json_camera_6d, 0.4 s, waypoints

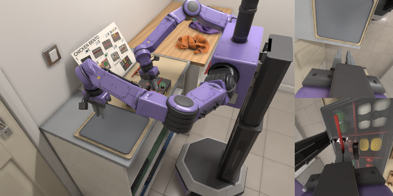R 40 -60 1172, 32 77 55, -84 -4 55, 7. L -187 64 865, 4 72 69, 90 27 -34, 18. Base. Camera 850, -4 -72 -69
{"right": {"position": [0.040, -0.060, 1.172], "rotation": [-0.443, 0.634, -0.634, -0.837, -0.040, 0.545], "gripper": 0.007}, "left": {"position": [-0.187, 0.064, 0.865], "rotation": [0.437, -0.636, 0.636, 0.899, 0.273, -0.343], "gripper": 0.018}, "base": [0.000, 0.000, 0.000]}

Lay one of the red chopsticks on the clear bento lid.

{"right": {"position": [0.041, -0.058, 1.173], "rotation": [-0.443, 0.634, -0.634, -0.888, -0.210, 0.410], "gripper": 0.000}, "left": {"position": [-0.186, 0.063, 0.865], "rotation": [0.437, -0.636, 0.636, 0.899, 0.273, -0.343], "gripper": 0.018}, "base": [0.000, 0.000, 0.000]}
